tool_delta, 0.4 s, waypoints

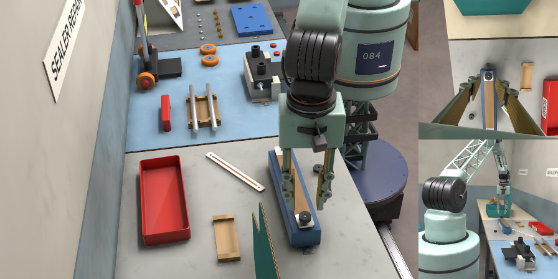R 149 754 791, 0 100 1, -100 0 8, 46. Camera 1684, -5 59 80, 100 8 0

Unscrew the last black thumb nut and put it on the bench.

R505502503500502509500
